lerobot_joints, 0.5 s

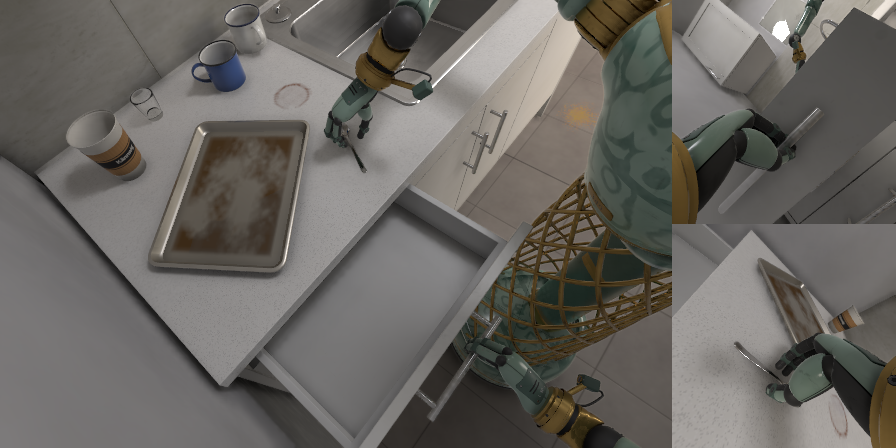R joints 125 66 46 114 -111 -47 45, 437 -249 935, 1 -5 -100, 99 17 0, 22, tips 12 22 104, 18 56 105, 3 57 105. L joints 59 56 44 92 -112 66 -12, 328 131 796, 48 -63 -61, -38 49 -79, 0, tips 13 -39 102, 18 -45 105, 4 -42 103. Torso joints 678. Camera 495 209 1442, 1 -49 -87, -97 20 -12
{"right_j1.pos": 125.1, "right_j2.pos": 65.9, "right_j3.pos": 46.4, "right_j4.pos": 113.7, "right_j5.pos": -110.6, "right_j6.pos": -46.6, "right_j7.pos": 45.3, "right_grip.pos": 27, "right_thumb_x.pos": 12.4, "right_thumb_y.pos": 22.2, "right_thumb_z.pos": 104.0, "right_index_x.pos": 17.7, "right_index_y.pos": 56.5, "right_index_z.pos": 105.0, "right_middle_x.pos": 3.5, "right_middle_y.pos": 56.7, "right_middle_z.pos": 105.1, "left_j1.pos": 58.5, "left_j2.pos": 55.7, "left_j3.pos": 43.7, "left_j4.pos": 92.3, "left_j5.pos": -111.9, "left_j6.pos": 66.3, "left_j7.pos": -11.9, "left_grip.pos": 0, "left_thumb_x.pos": 12.9, "left_thumb_y.pos": -38.8, "left_thumb_z.pos": 102.3, "left_index_x.pos": 18.2, "left_index_y.pos": -44.9, "left_index_z.pos": 104.7, "left_middle_x.pos": 4.0, "left_middle_y.pos": -42.5, "left_middle_z.pos": 103.2, "t1.pos": 677.9}

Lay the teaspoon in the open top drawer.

{"right_j1.pos": 122.8, "right_j2.pos": 65.3, "right_j3.pos": 45.6, "right_j4.pos": 113.1, "right_j5.pos": -113.4, "right_j6.pos": -44.6, "right_j7.pos": 47.4, "right_grip.pos": 26, "right_thumb_x.pos": 12.3, "right_thumb_y.pos": 23.6, "right_thumb_z.pos": 104.0, "right_index_x.pos": 17.7, "right_index_y.pos": 55.1, "right_index_z.pos": 105.0, "right_middle_x.pos": 3.5, "right_middle_y.pos": 54.8, "right_middle_z.pos": 105.2, "left_j1.pos": 58.7, "left_j2.pos": 55.9, "left_j3.pos": 43.7, "left_j4.pos": 92.5, "left_j5.pos": -112.0, "left_j6.pos": 66.2, "left_j7.pos": -12.0, "left_grip.pos": 0, "left_thumb_x.pos": 15.2, "left_thumb_y.pos": -61.0, "left_thumb_z.pos": 90.2, "left_index_x.pos": 16.1, "left_index_y.pos": -28.0, "left_index_z.pos": 96.4, "left_middle_x.pos": 4.3, "left_middle_y.pos": -38.3, "left_middle_z.pos": 100.6, "t1.pos": 678.0}
